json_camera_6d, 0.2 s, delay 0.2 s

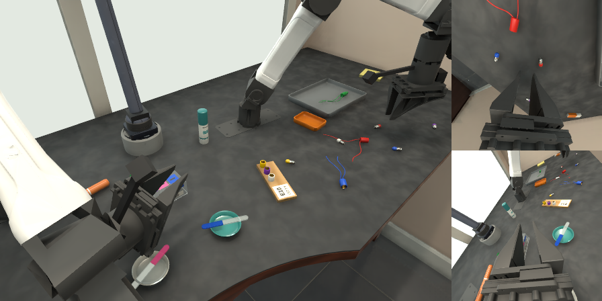R -78 38 448, 48 -35 81, 81 52 -26, 23. L 434 -97 744, 8 79 61, 3 -62 79, 23. Camera 447, 0 -79 -61
{"right": {"position": [-0.078, 0.038, 0.448], "rotation": [0.333, -0.778, -0.533, 0.811, 0.525, -0.258], "gripper": 0.023}, "left": {"position": [0.434, -0.097, 0.744], "rotation": [-0.996, 0.049, 0.071, 0.026, -0.616, 0.787], "gripper": 0.023}}

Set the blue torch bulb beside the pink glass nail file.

{"right": {"position": [-0.078, 0.038, 0.448], "rotation": [0.334, -0.778, -0.533, 0.812, 0.524, -0.257], "gripper": 0.023}, "left": {"position": [0.434, -0.032, 0.709], "rotation": [-0.971, -0.142, 0.191, 0.238, -0.593, 0.769], "gripper": 0.023}}
